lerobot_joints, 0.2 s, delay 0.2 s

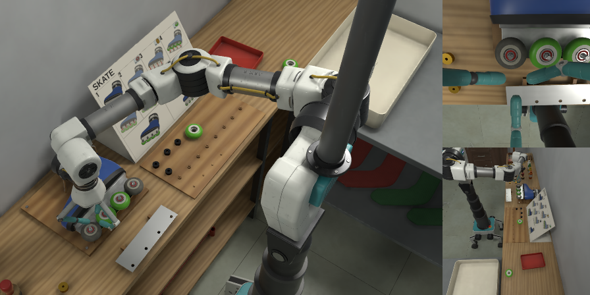R joints 79 -4 -93 67 -99 83 12, 477 203 119, 0 0 -100, -51 -86 0, 30, tips 0 -22 167, 19 11 167, -18 10 168. Torso joints 445. Base. Camera -178 689 1487, 30 -52 -80, -84 -55 4
{"j1.pos": 79.0, "j2.pos": -4.0, "j3.pos": -93.3, "j4.pos": 66.6, "j5.pos": -99.5, "j6.pos": 83.1, "j7.pos": 12.2, "grip.pos": 17, "thumb_x.pos": 0.0, "thumb_y.pos": -21.5, "thumb_z.pos": 167.4, "index_x.pos": 18.6, "index_y.pos": 10.6, "index_z.pos": 167.3, "middle_x.pos": -18.2, "middle_y.pos": 10.2, "middle_z.pos": 167.7, "t1.pos": 445.0, "forward.pos": 0.0, "left.pos": 0.0, "turn_left.pos": 0.0}

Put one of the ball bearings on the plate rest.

{"j1.pos": 79.0, "j2.pos": -4.8, "j3.pos": -93.2, "j4.pos": 64.6, "j5.pos": -99.4, "j6.pos": 83.0, "j7.pos": 10.9, "grip.pos": 17, "thumb_x.pos": 0.0, "thumb_y.pos": -21.7, "thumb_z.pos": 167.5, "index_x.pos": 18.5, "index_y.pos": 10.4, "index_z.pos": 167.3, "middle_x.pos": -18.4, "middle_y.pos": 10.3, "middle_z.pos": 167.8, "t1.pos": 445.0, "forward.pos": 0.0, "left.pos": 0.0, "turn_left.pos": 0.0}
